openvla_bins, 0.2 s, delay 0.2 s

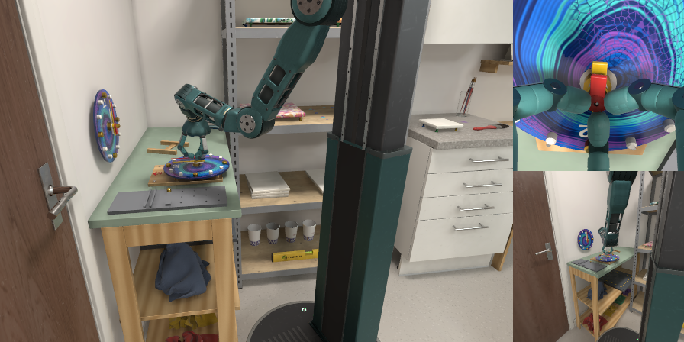R -223 -46 1200, -9 93 36, -30 32 -90, 12, tips 0 -16 136, 12 7 136, -11 6 136. Base. Camera 1330, 0 -93 -38

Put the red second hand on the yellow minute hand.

128 129 129 128 128 128 0 128 128 128 128 128 128 128 128 128 128 128 128
